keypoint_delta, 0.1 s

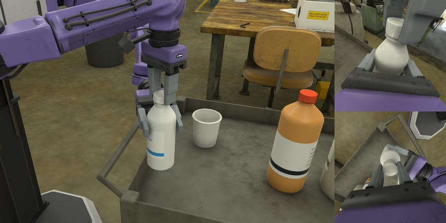R -4 319 634, -1 100 0, -70 0 72, 39. L -2 402 622, 24 26 -94, -97 -1 -25, 72. Camera 1377, 1 50 87, 100 -2 0

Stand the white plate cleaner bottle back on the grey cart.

R500499500492501505509501494 L496499499521501502499501504
